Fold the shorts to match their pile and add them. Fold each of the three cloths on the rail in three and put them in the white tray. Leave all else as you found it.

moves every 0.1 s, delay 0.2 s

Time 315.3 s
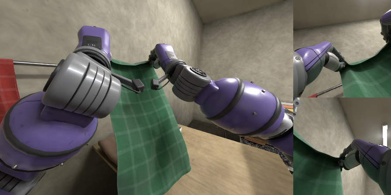C511 R507483359465510593497401510000t519546621i522556626m504548623r488547621e588537288 L467483333465510593503599490000t517452621i522444627m504450625r488453621e429553293 E500512

hold
R500499501500501500500 L498499504500501500500
R499499502499502500500 L495499508499502500500
R498498503499504500500 L492498514499504500500
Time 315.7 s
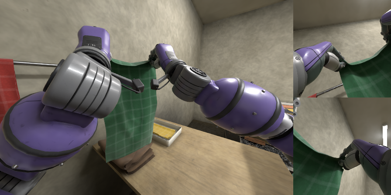C511 R507483359465510593497401510000t519546621i522556626m504548623r488547621e588537288 L467483333465510593503599490000t517452621i522444627m504450625r488453621e429553293 E500512

R498497504498505500500 L490497518499505500500
R498496504498506499500 L490497520498506499500
R497496504498506499500 L490497520498506499500
R497497504499506500500 L490497520499506500500
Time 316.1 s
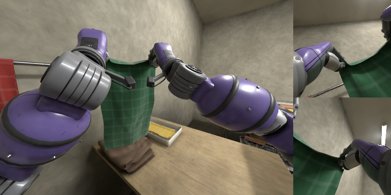C511 R507482361471512595497401512000t519546621i522556626m504548623r488547621e586536289 L464482339471512595503599488000t517452621i522444627m504450625r488453621e426554292 E500512

R496497504498506500500 L490497521499506500500e486499494
R496497504498506500500 L490497522498506500500e488498495
R496496504498506500500 L490496521498506500500e491499496
R495496504499506500500 L491496522499506500500e491499496
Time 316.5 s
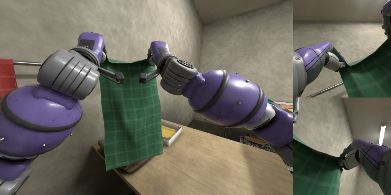C511 R506481362480515597498401515000t519546621i522556626m504548623r488547621e582533291 L460481348479515597502599485000t517452621i522444627m504450625r488453621e421555290 E500512

R495496504499506500500 L491496522499506500500e493498497
R495497504498506500500 L492497522498506500500e495498498
R495496504498506499500 L493496521498506499500e495496498
R494496504498506499500 L493496521499506499500e495494498
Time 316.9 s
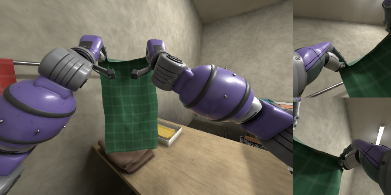C511 R504479364488517598499401517000t519546621i522556626m504548623r488547621e576530293 L457479358488517598501598483000t517452621i522444627m504450625r488453621e418554288 E500512

R493496504498506500500 L492496522499506500500e497495499
R492497504498506500500 L493497523499507500500
R493497504498506500500 L494496522498507500500
R493496504498506500500 L494496522498506500500
